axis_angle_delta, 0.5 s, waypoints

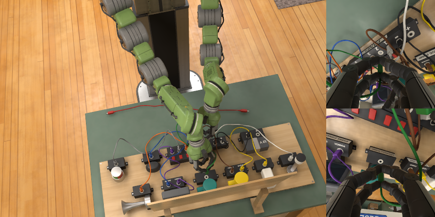R 736 17 130, 32 11 -94, -34 94 0, 0, tips 18 -2 145, 18 7 145, -18 8 146, -18 -7 146. L 601 49 126, 28 -24 -93, 64 77 -1, 0, tips 18 2 145, 18 -6 146, -18 -8 146, -18 7 146. Base. Camera 1217 -135 1496, -49 3 -87, 19 98 -8

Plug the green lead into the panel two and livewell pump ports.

right position: 0.0 0.0 -3.4; thumb: 0.0 3.1 -2.3; index: 0.0 -4.4 -3.6; middle: 0.0 -4.6 -3.8; ring: 0.0 4.5 -3.8
left position: 0.0 0.0 -3.0; thumb: 0.0 -3.0 -2.2; index: 0.0 4.4 -3.6; middle: 0.0 4.5 -3.7; ring: 0.0 -4.5 -3.7
base: 0.0 -0.1 0.0
